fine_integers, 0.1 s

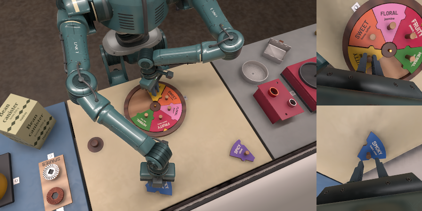R 654 -152 64, 19 -9 -98, 40 92 -1, 34. L 284 -8 41, 16 13 -98, 61 -79 -1, 15. Base. Camera 753 -209 871, -42 20 -88, 38 93 3
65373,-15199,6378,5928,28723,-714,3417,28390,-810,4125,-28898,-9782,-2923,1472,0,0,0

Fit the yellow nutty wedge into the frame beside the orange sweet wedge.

65373,-15223,6363,5928,28723,-714,3417,28412,-712,3525,-28906,-9782,-2922,24,0,-1,0
